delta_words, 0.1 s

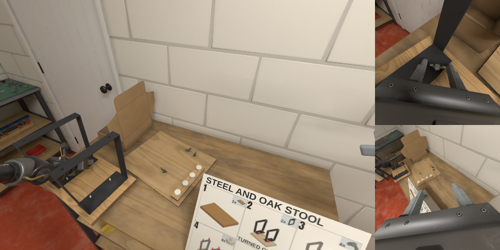R 391 257 280, -47 57 67, 82 0 57, 70. L -497 677 596, -4 67 74, 100 -1 6, 50. Base. Camera 728, 0 60 80, 100 0 0

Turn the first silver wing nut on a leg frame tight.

R right 0 L right 1 down 1 away 3 tipnear 1 ccw 4 B500500500
